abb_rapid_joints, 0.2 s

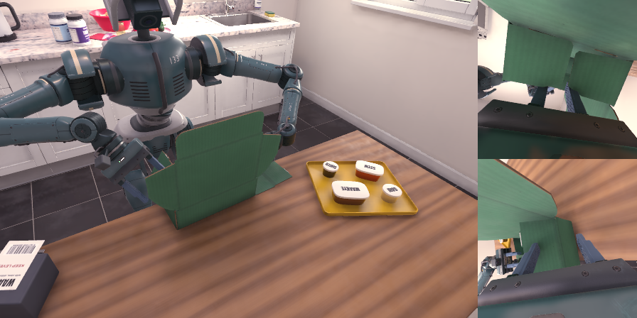R joints 86 64 -84 127 -106 52 -105, 458 -137 966, 49 49 -72, 5 -84 -54, 72. L joints 66 63 -87 105 -16 44 -97, 425 110 925, 3 -98 -20, 100 4 -4, 32. Torso joints 335. Base. Camera 1015 -241 1473, -67 42 -61, 51 86 3
T_ROB_R: MoveAbsJ [85.7,63.5,-83.8,127.3,-106.5,52.2,-105.0], vmax, fine, tool0;
T_ROB_R: g_MoveTo 72.2;
T_ROB_L: MoveAbsJ [66.1,63.3,-86.9,104.6,-16.3,44.0,-97.2], vmax, fine, tool0;
T_ROB_L: g_MoveTo 32.4;
Set_torso [335.1];
Set_base [0.0,0.0,0.0];

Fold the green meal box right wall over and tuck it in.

T_ROB_R: MoveAbsJ [84.4,60.5,-85.3,127.0,-110.5,51.4,-101.1], vmax, fine, tool0;
T_ROB_R: g_MoveTo 64.2;
T_ROB_L: MoveAbsJ [66.3,63.4,-87.4,104.5,-16.1,44.3,-95.2], vmax, fine, tool0;
T_ROB_L: g_MoveTo 32.8;
Set_torso [334.1];
Set_base [0.0,0.1,0.0];
